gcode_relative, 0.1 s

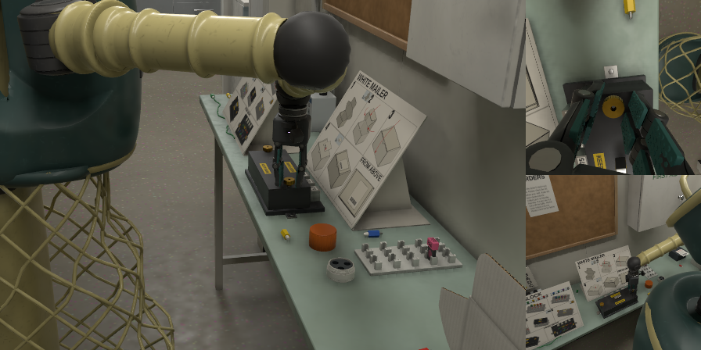R 536 -77 941, -1 0 -100, -96 29 1, 34. Camera 317 -1484 1532, 10 92 -38, 99 -10 2

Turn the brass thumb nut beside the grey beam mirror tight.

G91 G1 X0.0 Y0.0 Z0.0 A0.0 B0.0 C0.0 S0.2
